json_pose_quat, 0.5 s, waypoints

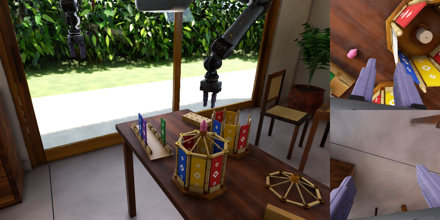R 311 -434 417, 0 0 -100, 0 100 0, 94. L 203 427 229, 0 0 -100, 0 100 0, 29. Base. Camera 1157 772 600, -78 -50 -38, -54 84 1
{"right": {"position": [0.311, -0.434, 0.417], "rotation": [0.000, 0.000, 1.000, 0.001], "gripper": 0.094}, "left": {"position": [0.203, 0.427, 0.229], "rotation": [0.001, -0.002, 1.000, 0.001], "gripper": 0.029}, "base": [0.000, 0.000, 0.000]}

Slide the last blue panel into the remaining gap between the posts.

{"right": {"position": [0.311, -0.435, 0.418], "rotation": [0.000, 0.000, 1.000, 0.000]}, "left": {"position": [0.257, 0.327, 0.218], "rotation": [0.002, 0.337, 0.942, 0.000]}}
